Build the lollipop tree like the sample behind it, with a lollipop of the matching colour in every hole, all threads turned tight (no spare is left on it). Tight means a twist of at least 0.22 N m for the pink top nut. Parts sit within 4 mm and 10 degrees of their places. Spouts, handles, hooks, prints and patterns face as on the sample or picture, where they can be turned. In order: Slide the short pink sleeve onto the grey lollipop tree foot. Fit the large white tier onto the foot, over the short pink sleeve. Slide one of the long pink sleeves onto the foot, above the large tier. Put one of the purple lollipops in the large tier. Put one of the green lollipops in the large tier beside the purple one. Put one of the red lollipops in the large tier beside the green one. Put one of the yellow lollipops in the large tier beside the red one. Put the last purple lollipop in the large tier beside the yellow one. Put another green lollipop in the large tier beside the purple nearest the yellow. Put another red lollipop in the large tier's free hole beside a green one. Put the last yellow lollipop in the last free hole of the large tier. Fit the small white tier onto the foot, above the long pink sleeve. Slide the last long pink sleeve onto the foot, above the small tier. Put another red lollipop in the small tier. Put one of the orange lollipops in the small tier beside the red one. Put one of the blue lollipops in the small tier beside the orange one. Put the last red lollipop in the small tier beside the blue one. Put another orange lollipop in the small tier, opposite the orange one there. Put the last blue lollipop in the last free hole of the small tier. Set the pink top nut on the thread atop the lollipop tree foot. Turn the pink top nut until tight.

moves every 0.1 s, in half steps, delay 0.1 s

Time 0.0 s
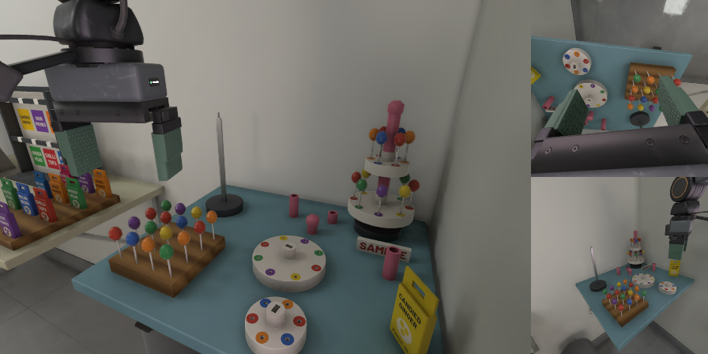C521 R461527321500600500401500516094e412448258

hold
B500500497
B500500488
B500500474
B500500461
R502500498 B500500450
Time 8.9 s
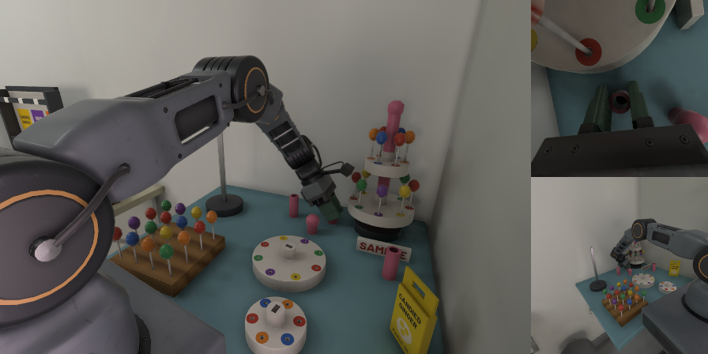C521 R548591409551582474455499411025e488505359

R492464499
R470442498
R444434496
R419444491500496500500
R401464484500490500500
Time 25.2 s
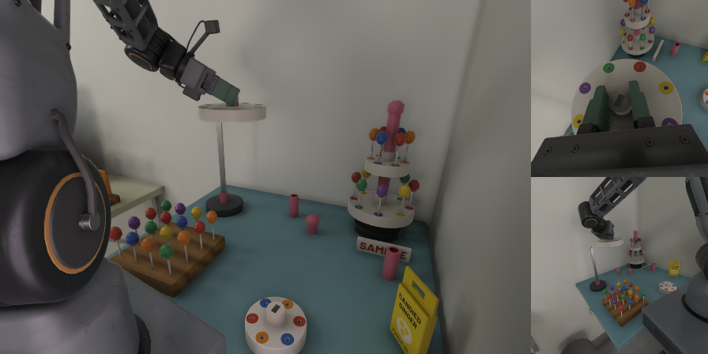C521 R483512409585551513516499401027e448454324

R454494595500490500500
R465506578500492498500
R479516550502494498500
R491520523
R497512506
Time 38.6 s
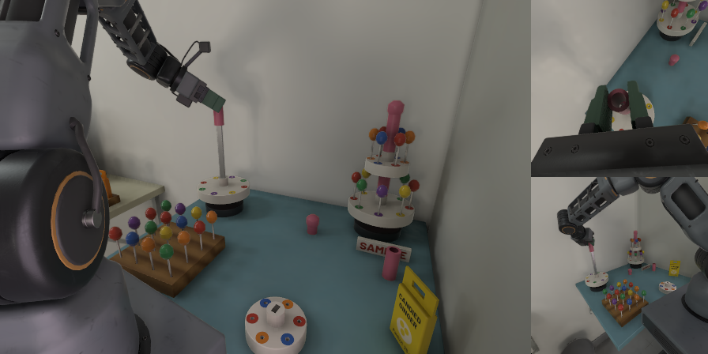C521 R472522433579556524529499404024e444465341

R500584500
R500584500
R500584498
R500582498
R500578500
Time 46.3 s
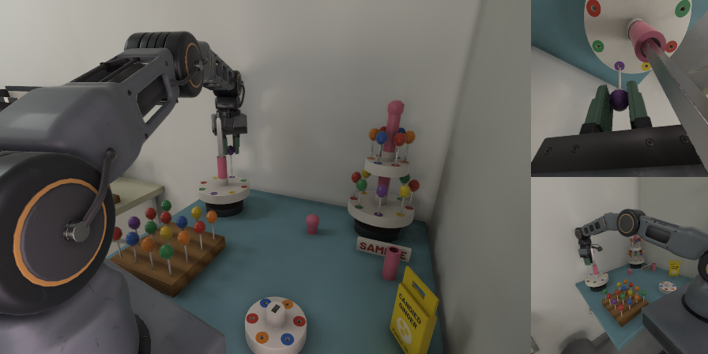C521 R474557447499600500405499470022e462497364

R500508500504500499500
R500510500
R500510500502500500500
R500512500
R500512500
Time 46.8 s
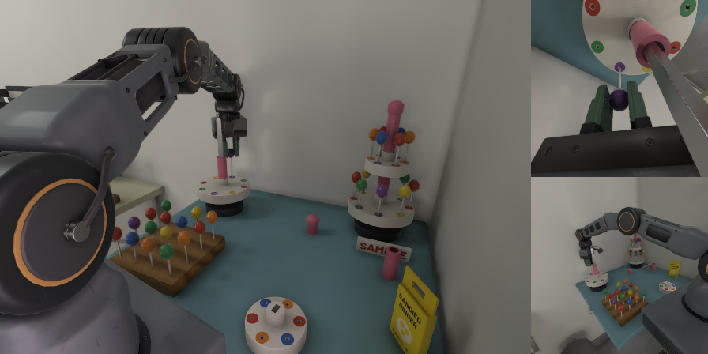C521 R474560448500600502405500470022e462495364

R500512500
R500512500
R500510500
R500510500
R500510498502500500500
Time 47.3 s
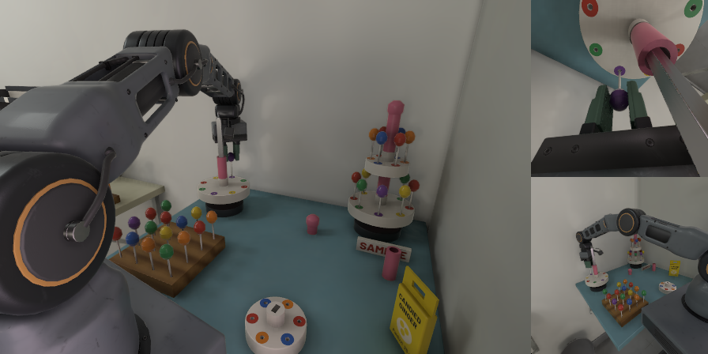C521 R474563448500600502405500470022e462496364

R500508498
R502504498506500503500
R503504496505500505510
R503500496504500503509
hold
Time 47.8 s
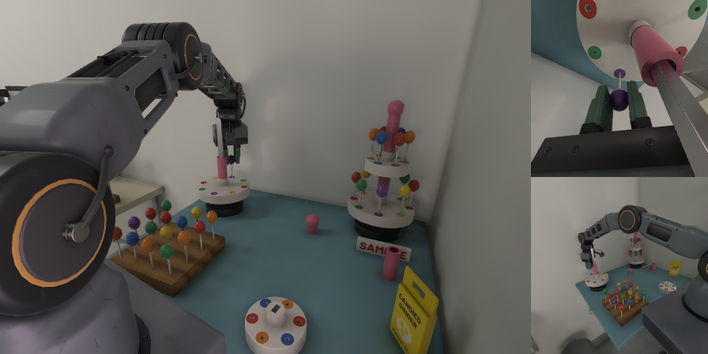C521 R474565447498600505405499470022e462494363

hold
hold
hold
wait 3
R500484500
R500462500
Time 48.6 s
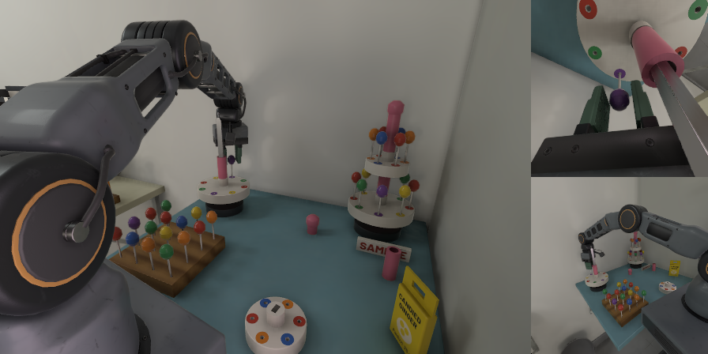C521 R474564447498600505405500470031e462493363

R494436501
R486424500
R470430498500502500500
R450452495498504500500
R426482494496508499500
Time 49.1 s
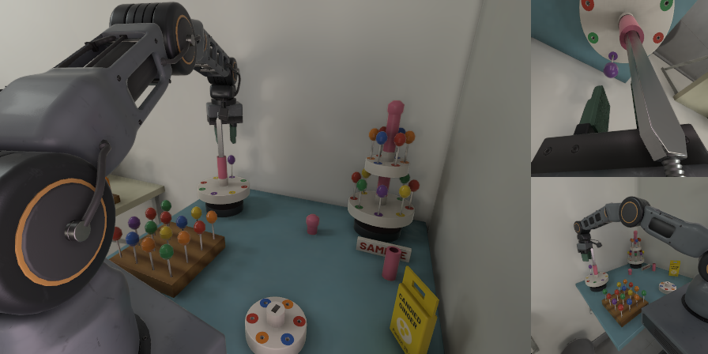C521 R470548447498600506404500471031e461488361

R409510489496510499500
R409528471496514499500
R422534451498516500500
R444534421498520500500
R466532400496524499500
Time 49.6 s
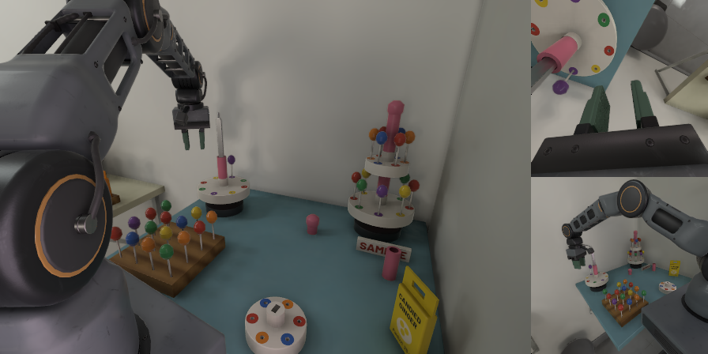C521 R448552438499600503402500483031e451480356

R482530386496524499500
R488530381496524501500
R489530379496522501500
R486530385496518501500
R485534403498514500500
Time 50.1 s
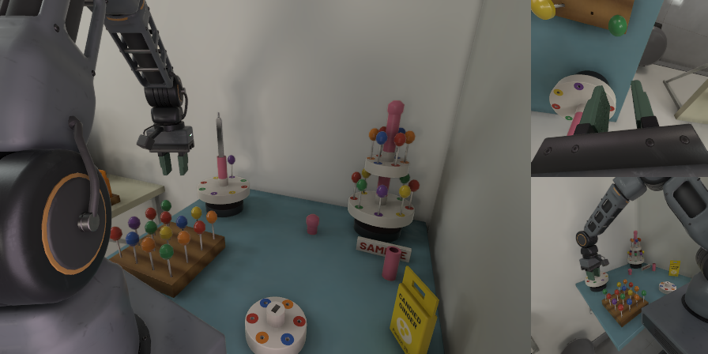C521 R443560407500600501400500504031e448463339

R486540427498510500500
R491540460
R498534486498502500500
R501522496
hold
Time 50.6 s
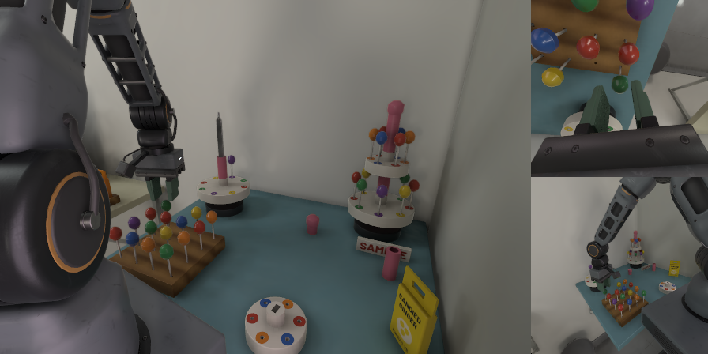C521 R441570394500600500401500511031e447459334

hold
hold
R500512502
R500526502
R500532500
R500526500
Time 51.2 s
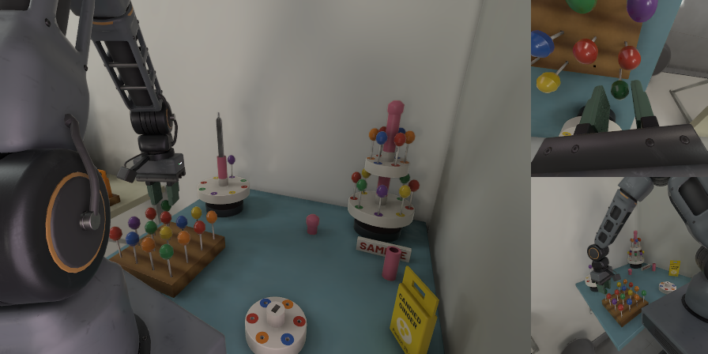C521 R441573394500600499401500511031e447461337

R500514500
R500506500
hold
R500500500500500500485
hold
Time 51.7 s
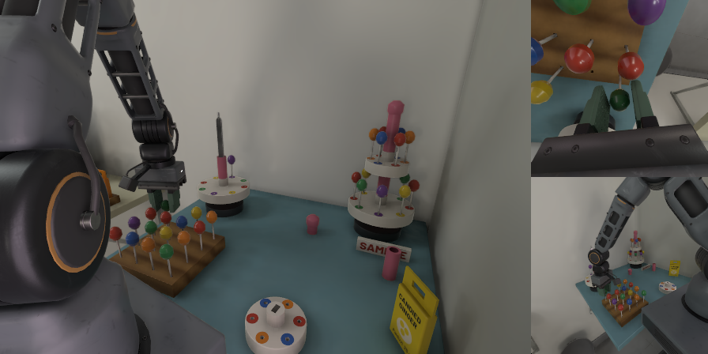C521 R441577394500600499401500511031e446463339

hold
hold
hold
hold
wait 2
R500480500
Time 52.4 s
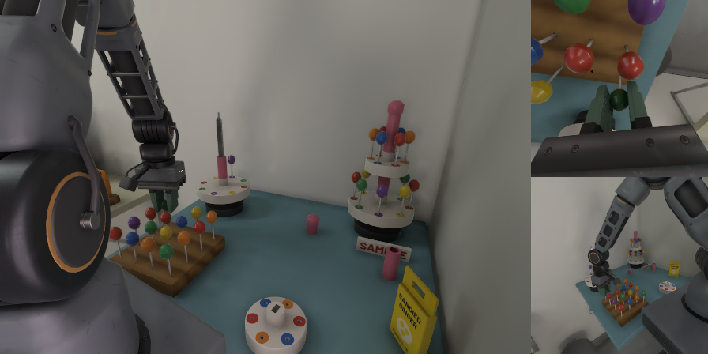C521 R441577394500600499401500511022e446463339

R502456500
R510426503500504500500
R520406513500508500500
R544402528500516500500
R569406542500526500500
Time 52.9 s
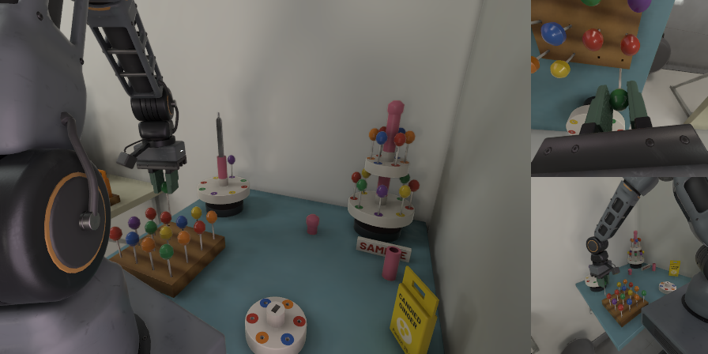C521 R443562396500600500401500514022e448457331

R587420555500530500500
R597432560500528500500
R604446565498520500500
R603452569500512500500
R592456580500506500500
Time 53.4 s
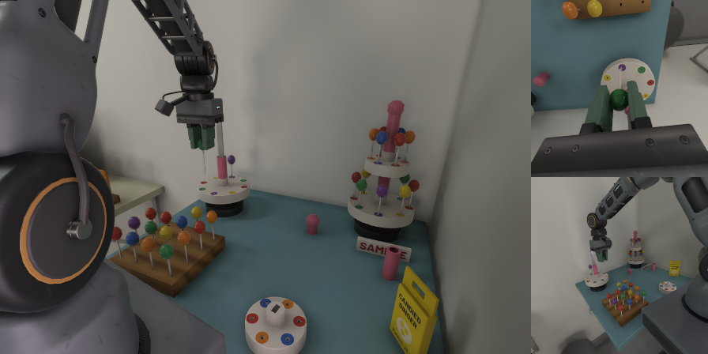C521 R466541410499600499407500536022e456459333

R576462590500504498500
R550474590500506498500
R525492580502510500500
R511526562502508500500
R505564547500506498500
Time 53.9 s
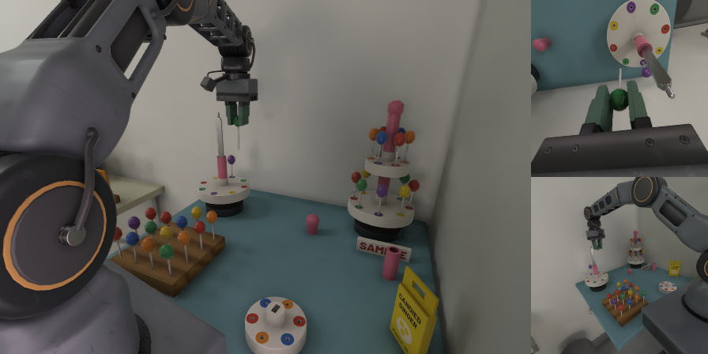C521 R483533432499600499409500542022e464475351

R503592533500504498500
R501602518
R501584506
R500554502
R498524500
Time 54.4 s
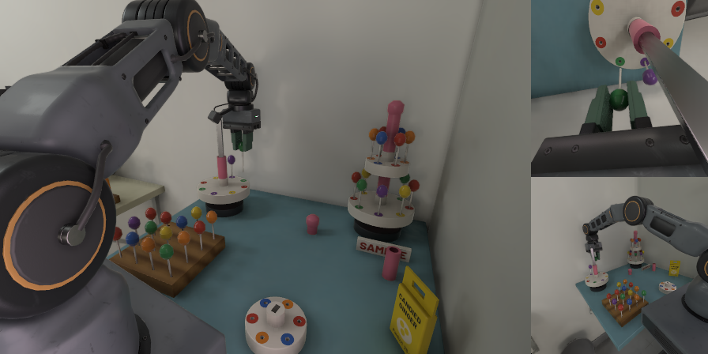C521 R484554440500600499411500545022e466487359

R498508500
hold
hold
R500502498
R500506498498502498500
R500508498496502497500
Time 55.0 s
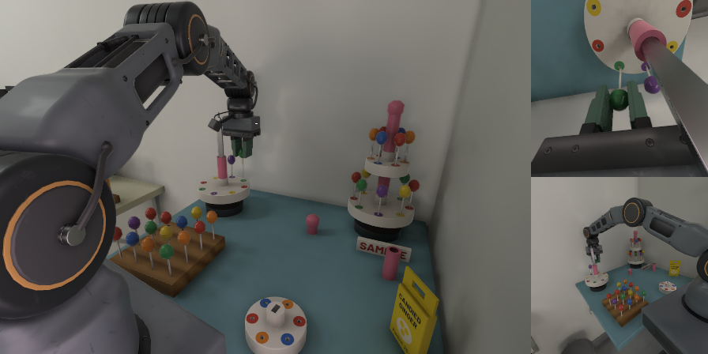C521 R484558440500600499411500545022e466488360

R498510500498500498500
R500510500
R500510500
R500512500
R500512500
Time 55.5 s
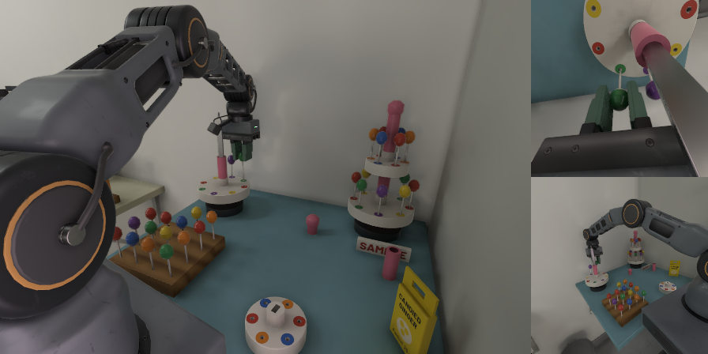C521 R484560440501600498411502546022e466489360

R500510500
R500510500
R500510498
R500510498
R502508498504500503500
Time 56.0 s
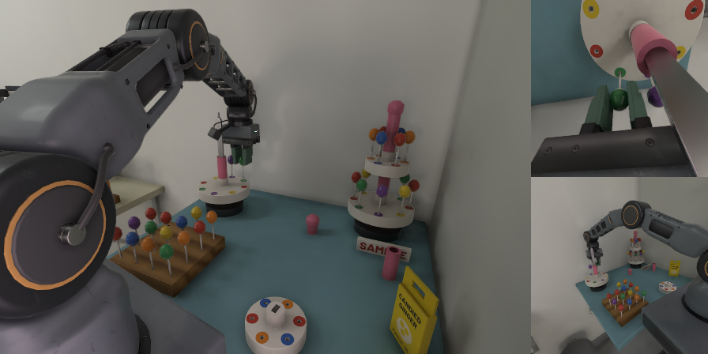C521 R484563440501600498411502546022e466490361

R502504498506500503500
R502500498506500503510
R500500500502500502509
R500500500500500500500
hold
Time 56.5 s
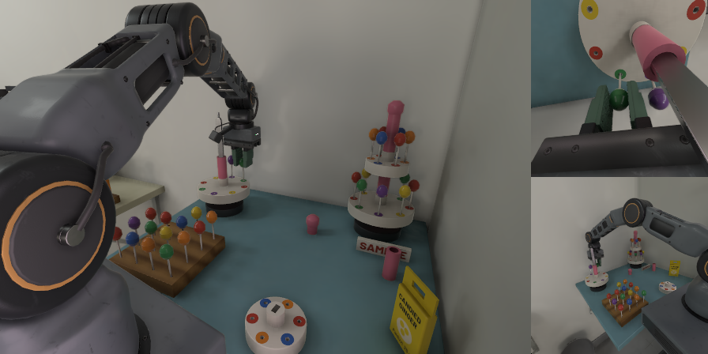C521 R484565439499600501411499546026e466489360

hold
hold
hold
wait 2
R500484500
R500464500
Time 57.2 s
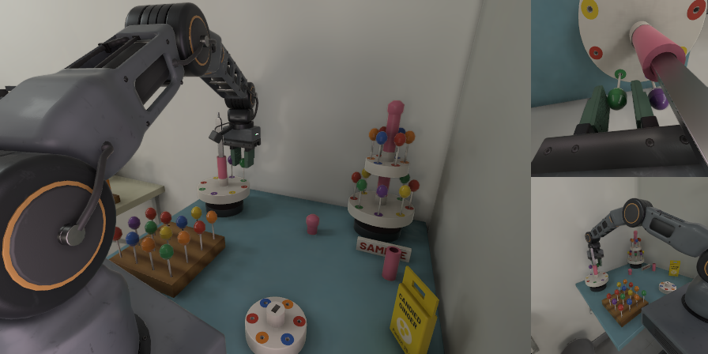C521 R484564439500600501411499546031e466489360

R506450497
R513452494
R526474489
R533500480
R528514458
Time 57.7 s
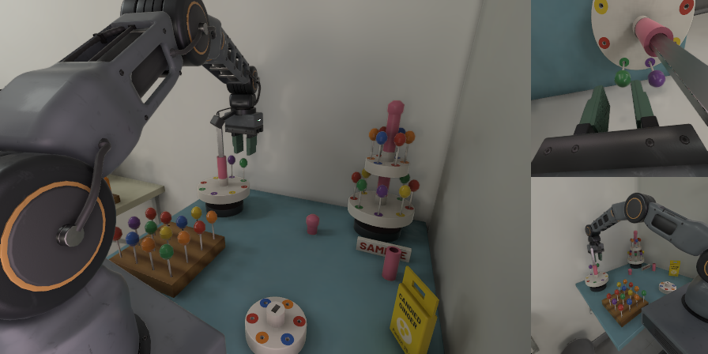C521 R487555438500600501411499546031e467485357

R516514432498500500500
R500510403498498500500
R488508385498496502500
R477506376498494502500
R469506376
